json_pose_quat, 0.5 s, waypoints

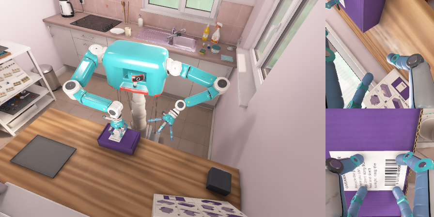R 412 -18 948, 2 0 -100, -63 78 -2, 68, tips 0 -41 123, 41 0 123, 0 41 123, -40 0 123. L 392 247 1008, 67 -48 -56, -62 6 -78, 35, tips 0 24 123, 95 0 110, 0 -24 123, -96 0 109. Base. Camera 991 290 1840, -69 -5 -72, -16 98 10
{"right": {"position": [0.412, -0.018, 0.948], "rotation": [0.012, -0.333, 0.943, -0.005], "gripper": 0.068, "thumb": [0.000, -0.041, 0.123], "index": [0.041, 0.000, 0.123], "middle": [0.000, 0.041, 0.123], "ring": [-0.040, 0.000, 0.123]}, "left": {"position": [0.392, 0.247, 1.008], "rotation": [0.145, -0.524, 0.712, -0.444], "gripper": 0.035, "thumb": [0.000, 0.024, 0.123], "index": [0.095, 0.000, 0.110], "middle": [0.000, -0.024, 0.123], "ring": [-0.096, 0.000, 0.109]}, "base": [0.000, 0.000, 0.000]}

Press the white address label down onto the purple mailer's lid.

{"right": {"position": [0.412, -0.019, 0.964], "rotation": [-0.003, -0.334, 0.942, -0.008], "ring": [-0.046, 0.000, 0.125]}, "left": {"position": [0.394, 0.247, 1.007], "rotation": [0.144, -0.524, 0.712, -0.444], "gripper": 0.034, "thumb": [0.000, 0.023, 0.123], "index": [0.097, 0.000, 0.108]}}
